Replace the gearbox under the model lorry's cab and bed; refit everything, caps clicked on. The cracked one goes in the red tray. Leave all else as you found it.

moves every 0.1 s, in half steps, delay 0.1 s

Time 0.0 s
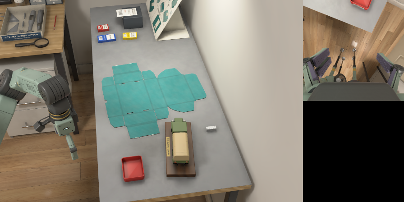C544 R427736443500600500547500412120e371719498

hold
R500496500
R500486500e500486500
R500470500e500470500
R500458500e500460500
R500450500e500454496
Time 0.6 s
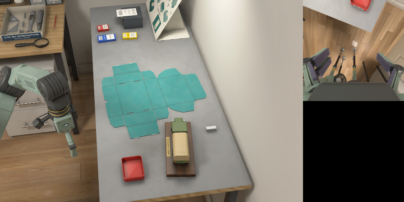C544 R427732443500600500547500412120e371715498

R500454500e500456498
R500456500e500458498
R500462500e500462500
R500462500e500462500
R500462500e500462500
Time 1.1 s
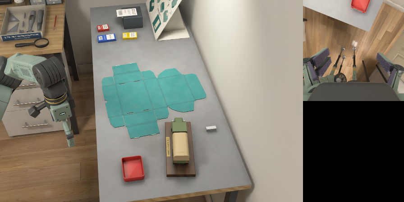C544 R427720443500600500547500412120e371704497

R500464500e500462500
R500464500e500462500
R500462500e502462500
R500462500e502462500
R500468500e500464504
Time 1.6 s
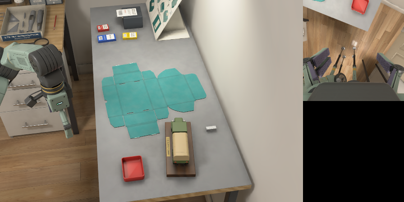C544 R427709443500600500547500412120e371693497

R500480500e497472506
R500494500
hold
hold
hold
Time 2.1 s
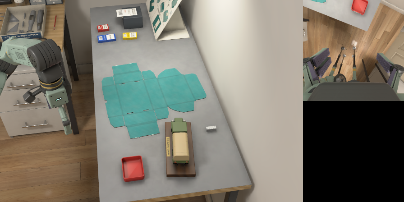C544 R427706443500600500547500412120e370688498

hold
B502500500
B509502500
B520505500
B532508500
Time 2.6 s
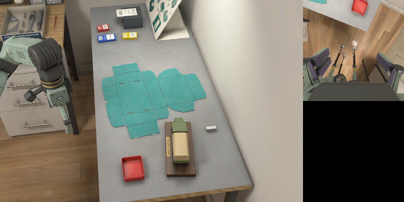C544 R429705444500600501547500412120e372688499

B542510500
B550512501
B556513501
B561514500
B563515500
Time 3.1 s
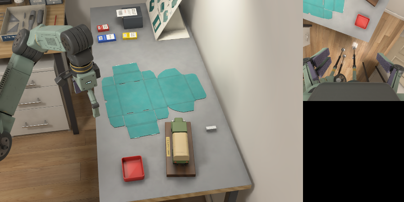C544 R449706462500600500547500412120e390688515

B564515500
B561515501
B558514501
B552512500
B546511500
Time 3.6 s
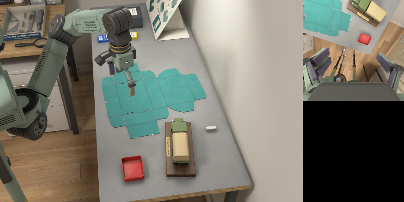C544 R475706485500600500547500412120e415688538

B536509500
B526506500
B516503500
hold
hold
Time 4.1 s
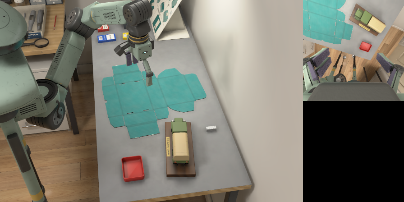C544 R487706495500600500547500412120e430688550

hold
hold
hold
hold
hold
E496512
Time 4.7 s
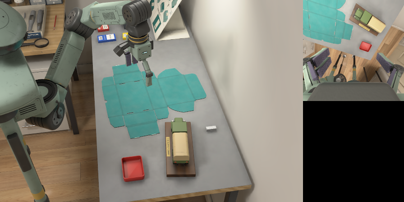C544 R486706495500600500547500412120e430688550

E487538
E476569
E469590
E469589
E477566
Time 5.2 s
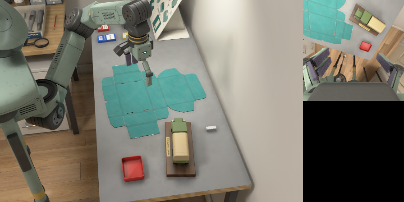C544 R487706495500600500547500412120e430688550

hold
hold
hold
hold
hold
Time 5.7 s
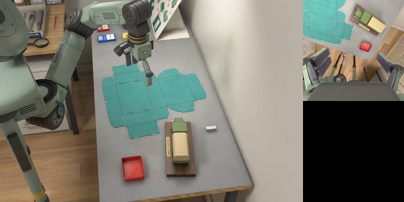C544 R487706495500600500547500412120e430688550

hold
R502502498500498500460
R512514493500492500460
R521530485500484500460
R533548478500474500460e522506494
R542560473500466500464e540522495
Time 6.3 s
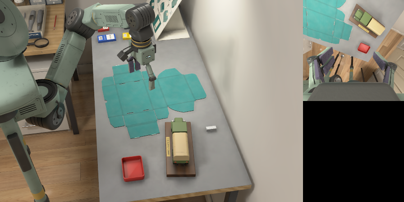C544 R490710493500600500555500416102e431688549

R548564469500464500500e544522493
R548564469500464500500e547526491
R546564469500464498500e549532491
R546564469500464498500
R548564469498464498500
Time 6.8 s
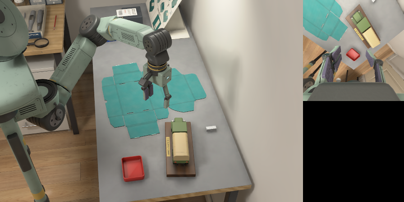C544 R503728484500600501580501439070e443694547

R548564467498462498500e549536485
R546564469500464500500e553542484
R546568471500464500500
R544568471500462498500
R542566471500464498500
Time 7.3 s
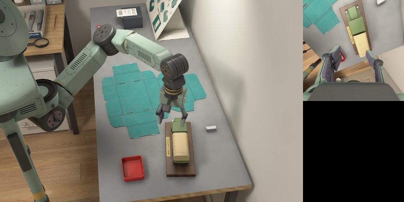C544 R515746476499600500596501471070e455702542

R538570473500464498500
R533570480500466498500
R519556489500478498500
R508540495500488500500
R500522500498494500500
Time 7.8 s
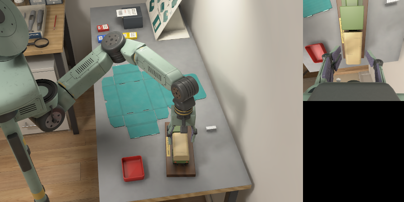C544 R523763470500600500600500498070e463707537

R500506500
hold
hold
R500500500
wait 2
R498504500
R496508500
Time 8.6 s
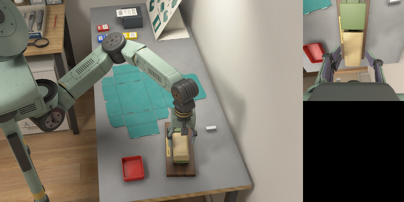C544 R523765470500600500600500500070e463708537

R498512500
R500514500
R500518498
R500522500
R500520500
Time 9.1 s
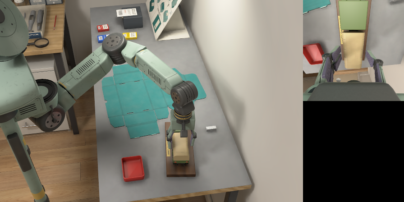C544 R523769470500600500600500500070e463710538

R500514500
hold
hold
R500500500500500500483
hold
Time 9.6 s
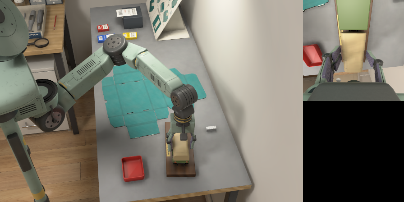C544 R523772470500600500600500500070e464711538

hold
hold
hold
hold
R500500500500500500494
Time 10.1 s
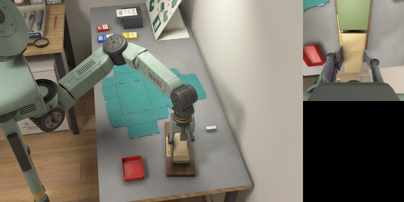C544 R523772470500600500600500500057e464711538

hold
hold
hold
hold
R500484500
R500464500
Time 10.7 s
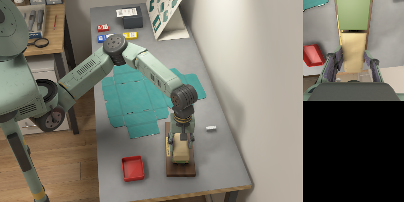C544 R523772470500600500600500500057e464711538

R500440500
R492432503e494486498
R467448518e482504523
R438476534e459506547
R423506543e444504558
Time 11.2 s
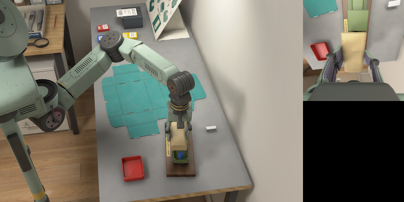C544 R518758473500600500600500500057e461708539

R419528544e440512560
R421546544e440520558
R429556539500500502500e445526552
R448570528e461534541
R467584516
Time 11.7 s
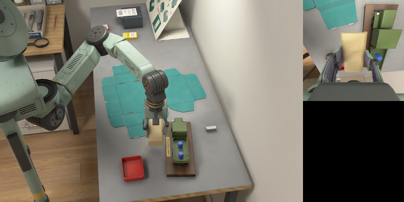C544 R498768484500600500600500500057e445712555

R487584509
R496576502
R500558500
R500538500
R500518500
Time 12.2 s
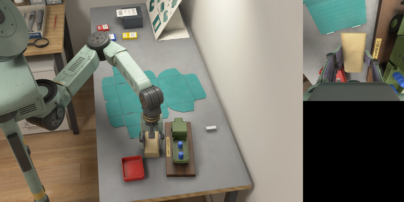C544 R495787485499600500600501500057e444721559

hold
hold
R500500500500500498513
hold
hold
hold
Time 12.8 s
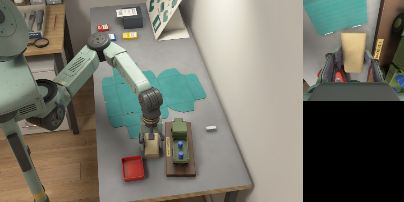C544 R495789485500600500600500500063e444722559

hold
hold
R500484500
R500464500
R500444500
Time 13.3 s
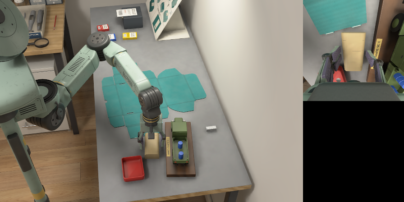C544 R495786485501600500600499500070e443722559

R502428500500500502460
R506416494
R515416487
R536430469
R557450452
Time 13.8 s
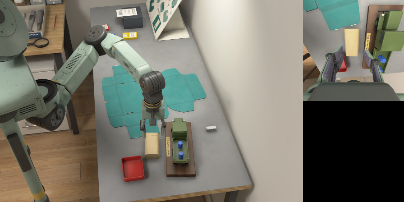C544 R498766483500600500600500500055e443712557

R570466441
R572476439
R572486439
R570500443
R553524456
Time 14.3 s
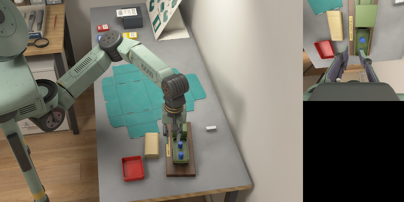C544 R517758467499600500600501500030e461708540

R532546474
R515548489
R506538498500500498500
R500520500
hold
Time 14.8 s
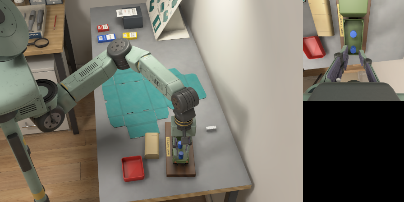C544 R523768462500600500600500500030e468712533

hold
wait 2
R500508500
R500516500
R500518500
R500514500
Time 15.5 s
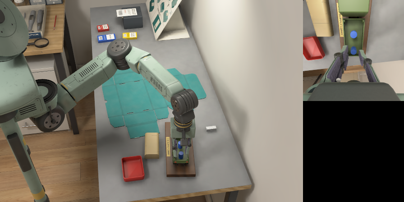C544 R523770462500600500600500500030e468713534

hold
hold
R500500500500500500482
hold
hold
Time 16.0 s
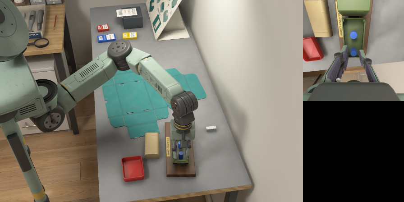C544 R523772462500600500600500500029e468714534

hold
hold
hold
R500500500500500500495
hold
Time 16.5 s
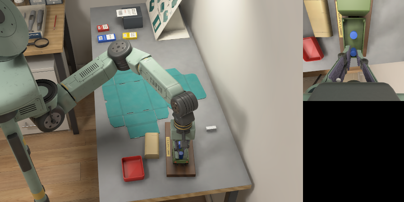C544 R523772462500600500600500500016e468714534

hold
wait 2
R500484500
R500464500
R498444498
R490438495
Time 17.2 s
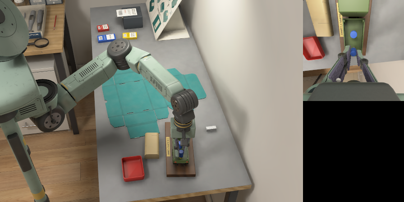C544 R523768462500600500600500500016e468712534

R463466481
R436502466
R425530461
R427546463
R434562467
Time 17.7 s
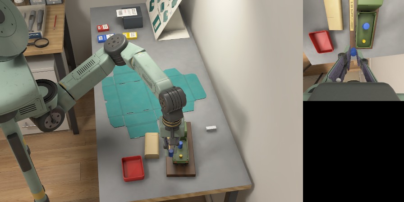C544 R511763456501600500600499500016e466708534

R448568472
R467572482
R487568493
R496554498
R500538500
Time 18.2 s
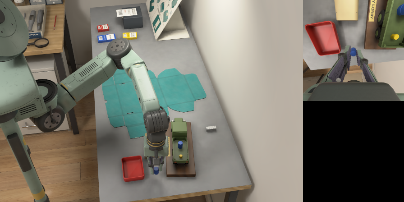C544 R500781450500600500600500500016e468713534

R500518500
hold
R500500500
hold
R500500500500500500514
R500500500
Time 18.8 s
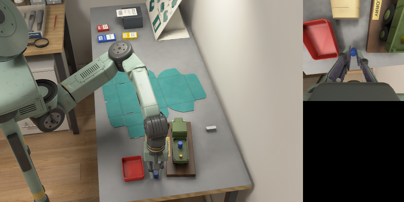C544 R499786450500600500600500500016e469716534

hold
hold
hold
hold
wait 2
R500482500
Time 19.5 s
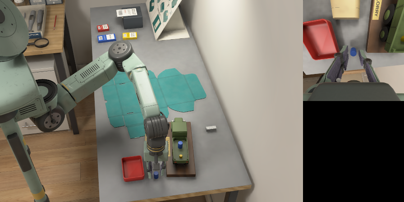C544 R499786450500600500600500500030e469716534

R502460502
R511440513
R524430526
R543432545
R558444560
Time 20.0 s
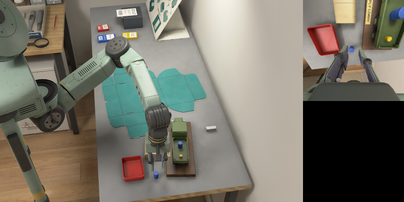C544 R502774453500600500600500500030e466711536

R567456570
R567466570
R563484566
R552506555
R532524534
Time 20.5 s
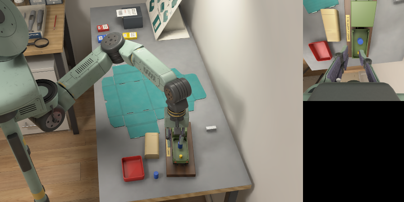C544 R519763470500600499600500500030e462710540

R513532513
R502522502
hold
hold
hold
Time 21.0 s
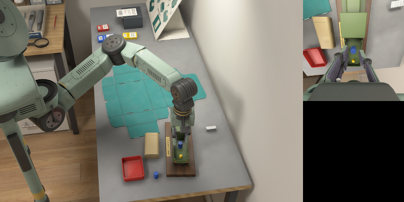C544 R523768475500600500600500500030e462713541

hold
R500510498
R500518498
R500518500
R498514502
hold
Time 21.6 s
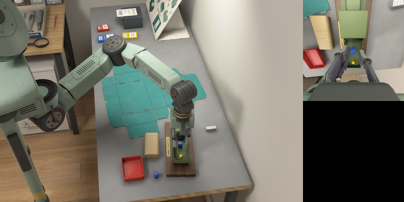C544 R523771475500600500600500500030e462714541

R500502500
R500500498500500500482
hold
R500500500
hold
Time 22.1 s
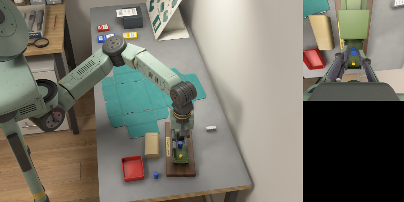C544 R523772475500600500600500500024e462715541

hold
hold
R500500500500500500495
hold
hold
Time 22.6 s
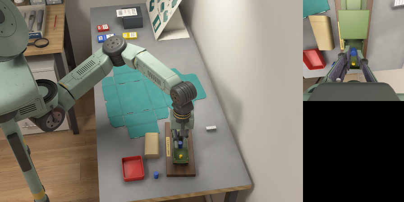C544 R523772475500600500600500500016e462715541

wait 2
R500480500
R502460500
R512442501
R530440502
R558480502
